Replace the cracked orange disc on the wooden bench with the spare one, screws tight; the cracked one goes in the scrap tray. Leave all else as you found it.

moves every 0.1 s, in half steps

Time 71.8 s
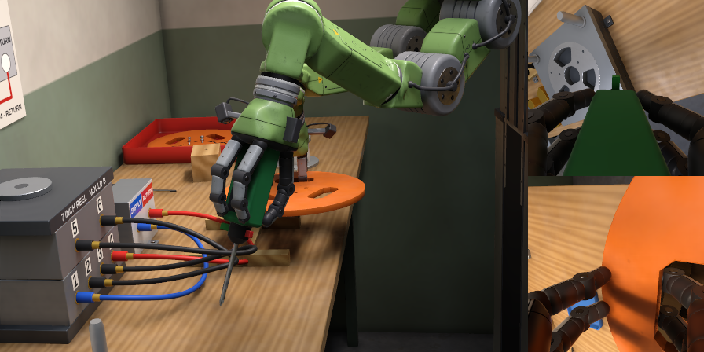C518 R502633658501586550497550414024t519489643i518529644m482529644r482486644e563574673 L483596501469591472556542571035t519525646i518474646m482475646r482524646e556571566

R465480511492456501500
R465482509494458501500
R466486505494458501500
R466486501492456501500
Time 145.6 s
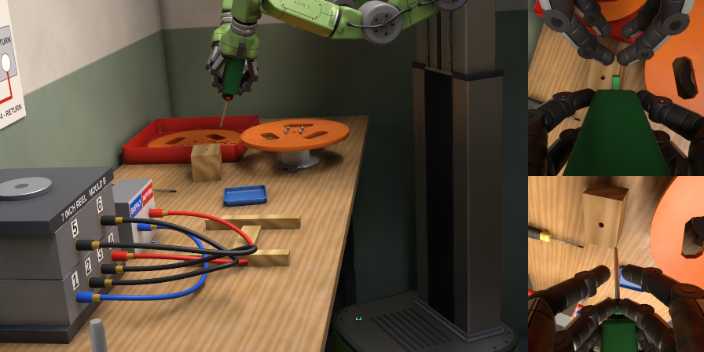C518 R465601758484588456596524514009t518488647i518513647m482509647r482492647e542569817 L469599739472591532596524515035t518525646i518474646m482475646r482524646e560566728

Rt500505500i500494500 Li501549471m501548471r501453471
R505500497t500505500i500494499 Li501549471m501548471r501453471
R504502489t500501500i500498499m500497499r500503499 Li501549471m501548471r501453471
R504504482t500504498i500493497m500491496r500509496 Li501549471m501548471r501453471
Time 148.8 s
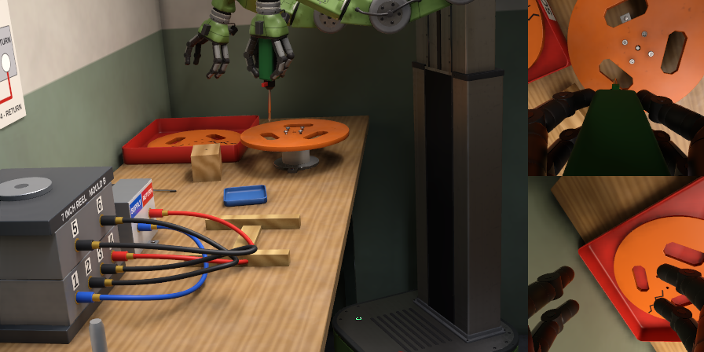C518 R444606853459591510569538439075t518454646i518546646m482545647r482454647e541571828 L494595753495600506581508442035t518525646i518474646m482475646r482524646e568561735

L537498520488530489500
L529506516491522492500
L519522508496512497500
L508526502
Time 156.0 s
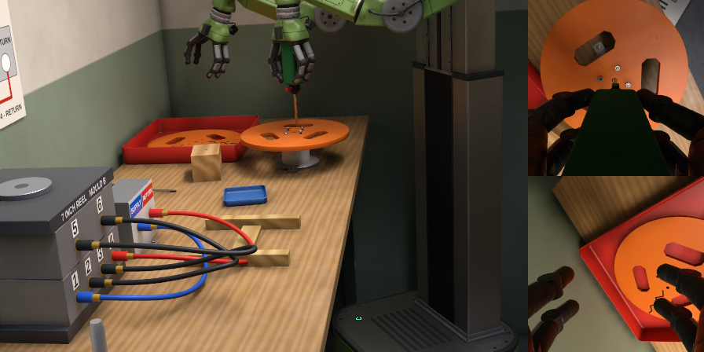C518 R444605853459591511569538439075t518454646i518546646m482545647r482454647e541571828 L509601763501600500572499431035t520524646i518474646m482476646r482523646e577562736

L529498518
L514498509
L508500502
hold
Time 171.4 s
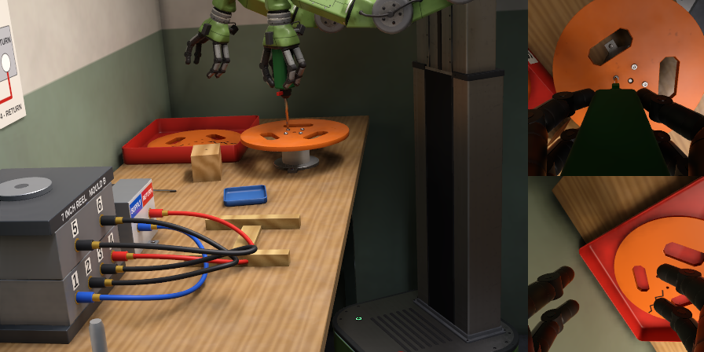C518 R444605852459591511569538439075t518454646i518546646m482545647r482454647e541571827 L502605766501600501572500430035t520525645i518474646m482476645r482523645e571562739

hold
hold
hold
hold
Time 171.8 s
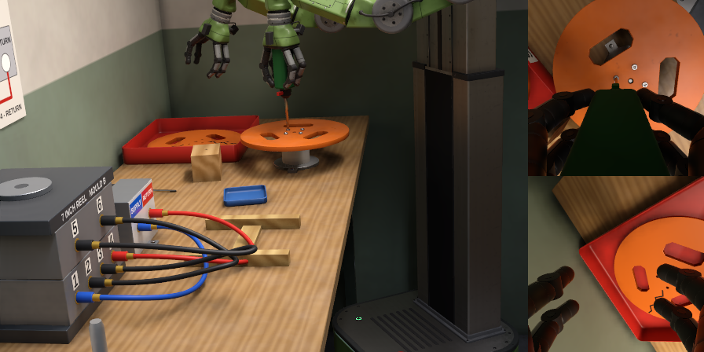C518 R444605852459591511569538439075t518454646i518546646m482545647r482454647e541571827 L502605766501600501572500431035t520524645i518474646m482476645r482524645e571562739

hold
hold
hold
hold
L504510499500500500500
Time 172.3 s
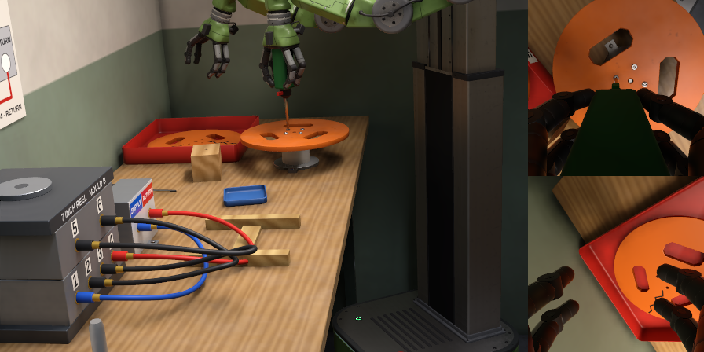C518 R444605852459591511569538439075t518454646i518546646m482545647r482454647e541571827 L502605766501600501572500431035t520525645i518474646m482476645r482524645e571562739

L504506499500496500500
L504504499500494500500
L504498499500494500500
L504488499
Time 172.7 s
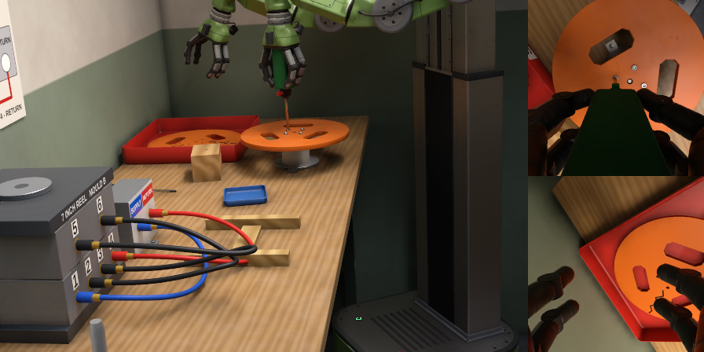C518 R444606852459591511569538439075t518454646i518546646m482545647r482454647e541571828 L502605766501600500575499434035t520525645i518474646m482476646r482523645e571561739

L502474500
L500462498502502502500
L495458495501508504500e491490502
Re502494498 L473470484502526511500
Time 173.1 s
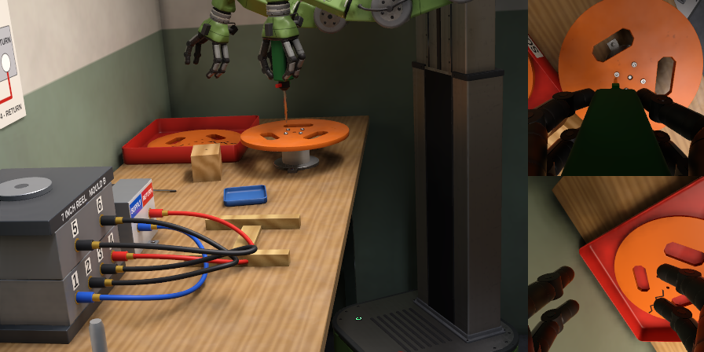C518 R444605852459591511569538439075t518454646i518546646m482545647r482454647e541571828 L501598766500600501574501433035t520525645i518474646m482476646r482523645e570559739

L448484475500542518500
L428494464499550524500e474524497
L416496460497552526500
L411496457495552525500
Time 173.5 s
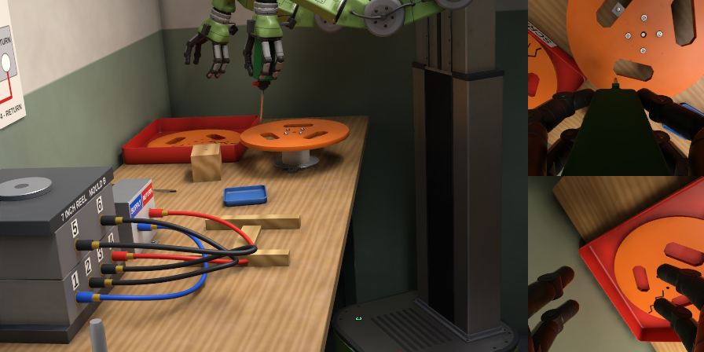C518 R444606852459591511569538439075t518454646i518546646m482545647r482454647e541571827 L486597759485599503546510412035t520525645i518474646m482476646r482523645e564564738

L411494457491550523500
L411496457490548520500
L415494458488546518500
L434496466491538514500
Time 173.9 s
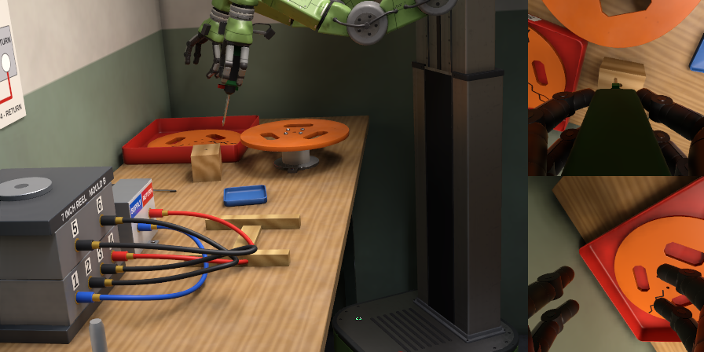C518 R444606852459591511569538439075t518454646i518546646m482545647r482454647e541571827 L467596751474596504511507401035t520525645i518474646m482476646r482523645e553567737

L458496477494526511500
L480496490496512507500
hold
hold
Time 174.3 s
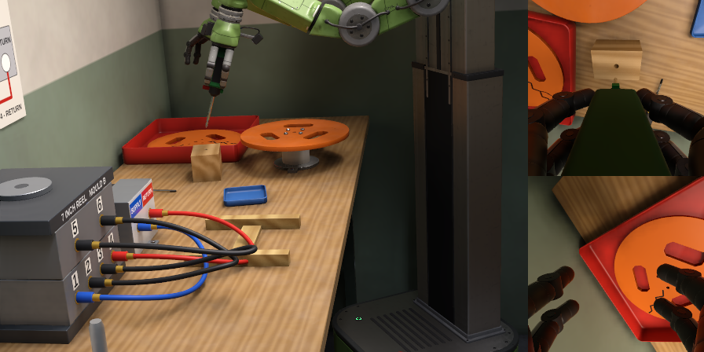C518 R444606852459591511569538439075t518454646i518546646m482545647r482454647e541571827 L460596748469595505499505400035t520525645i518474646m482476646r482523645e550568736

hold
hold
hold
L492504500498500491500
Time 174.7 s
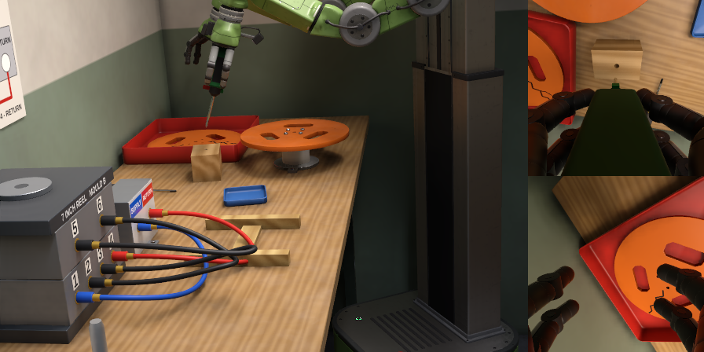C518 R444606852459591511569538439075t518454646i518546646m482545647r482454647e541571827 L460596748470595505499504400035t520525645i518474646m482476646r482523645e550568736

L479508502497500483500
L464514505495500474500
L456518505494500468500
L456522507494500468500
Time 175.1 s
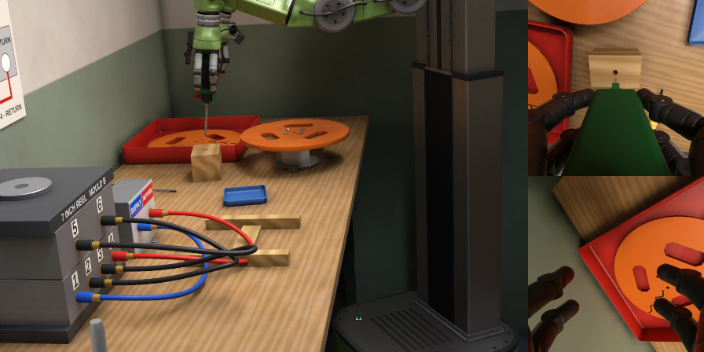C518 R444606852459591511569538439075t518454646i518546646m482545647r482454647e541571827 L452601749490600501499501400035t520525645i518474646m482476646r482523645e535558738

L462524504496500471500
L479528502497500483500
L494530501499500494500
L504536499
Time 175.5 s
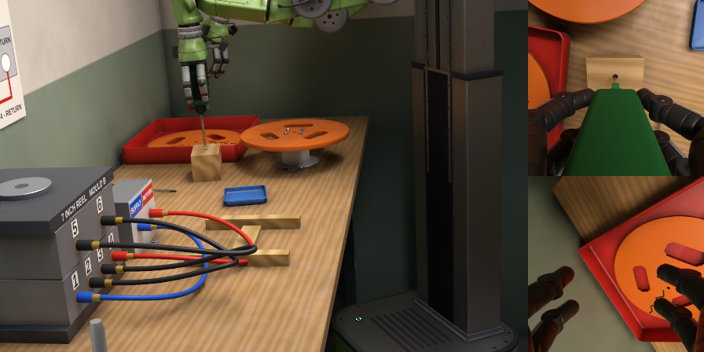C518 R444606852459591511569538439075t518454646i518546646m482545647r482454647e541571827 L448608750503600499499499400035t520525645i518474646m482476646r482523645e524550740

L504536499
L504544499
L502550498
L502548498
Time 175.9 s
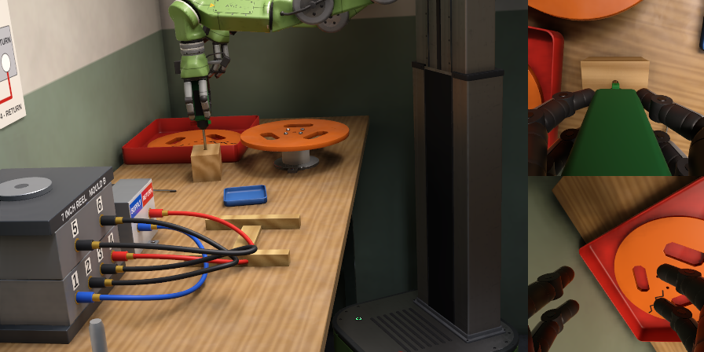C518 R444606852459591511569538439075t518454646i518546646m482545647r482454647e541571827 L448619750502600499499499400035t520525645i518474646m482476646r482523645e523553740

L502538498
L504526499
L504520499t499472488i500539481m500537481r500463481
L504510499t500490497i500515496m500514496r500486496
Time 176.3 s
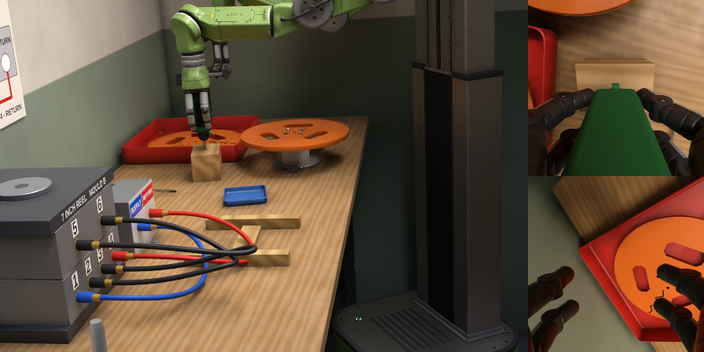C518 R444606852459591511569538439075t518454646i518546646m482545647r482454647e541571827 L448625750502600499499499400035t520525646i518474646m482476646r482523646e523555740

Lt500501500i500500501m500500501r500500501
Lt500501500i500499500m500499500r500501500
Lt500502500i500499500m500499500r500501500
Li500499499m500499499r500501499
Lt499505500i500495500m500494500r500506500
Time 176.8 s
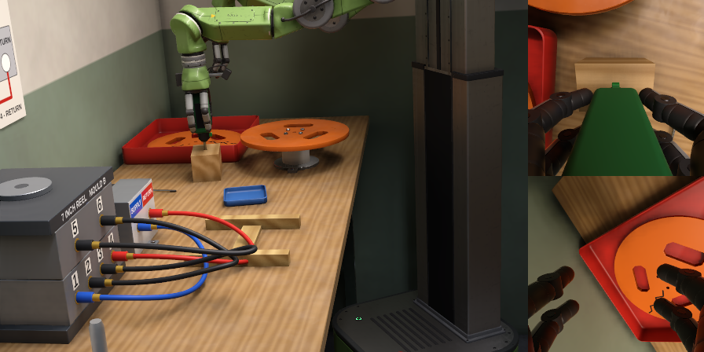C518 R444606853459591511569538439075t518454646i518546646m482545647r482454647e541571827 L448625750502600499499499400041t520528646i518471646m482473646r482527646e524556740

Lt499512501i500488500m500487500r500514500
Lt499510500i500489500
Lt499506500i500493500m500492500r500508500
Lt499502500i500498500m500497500
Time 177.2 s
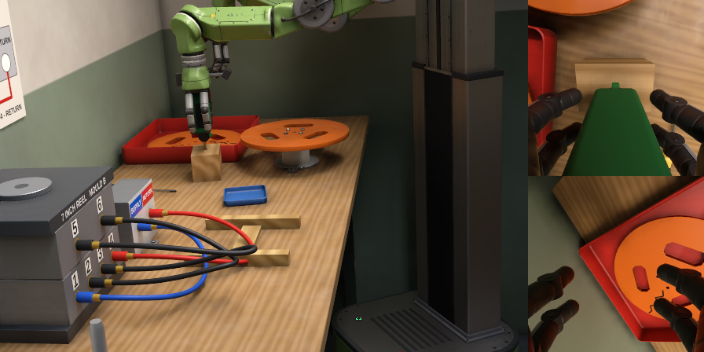C518 R444606852459591511569538439075t518454646i518546646m482545647r482454647e541571827 L448625750502600499499499400063t518539646i518460646m482461646r482539646e524556740

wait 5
L504498499
hold
hold
hold
L502474498
L502448498
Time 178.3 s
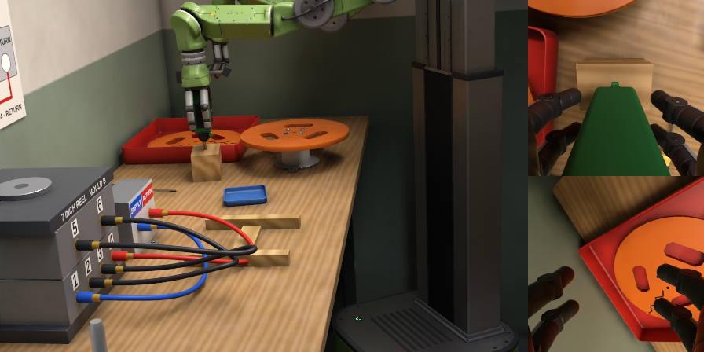C518 R444606852459591511569538439075t518454646i518546646m482545647r482454647e541571827 L448621749502600499499499400063t518539647i518460646m482461646r482539646e524555740

L502418500i500501500
L504400499
L506386499502500502500
L508390500501500504500e504466499
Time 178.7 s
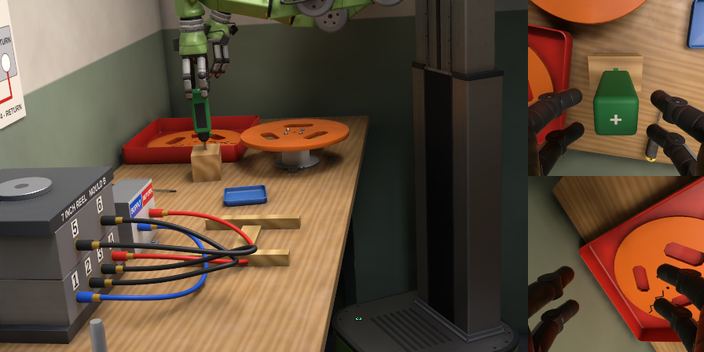C518 R444606853459591511569538439075t518454646i518546646m482545647r482454647e541571827 L448600750500600500499500400062t518539647i518461647m482461647r482539646e524549740

L517414497503500517500e529504496
L527438496504502529500
L536456493505500536500
L536464495505500536500
